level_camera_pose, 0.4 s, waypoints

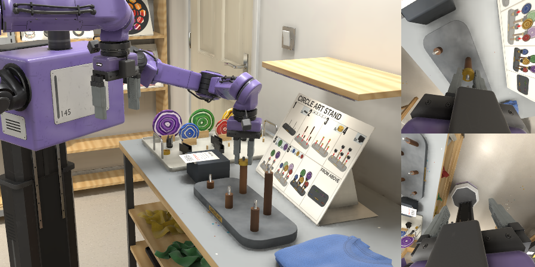R -188 307 1158, 0 100 0, -60 0 -80, 94. L 125 533 1434, 0 100 0, 98 0 -21, 27. Base. Camera 665, 0 30 95, 100 0 0
R453577539500600500440500420094 L531633609500600500598500479027 B500500500

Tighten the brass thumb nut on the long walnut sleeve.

R453577540 L531633608500600500598500478038
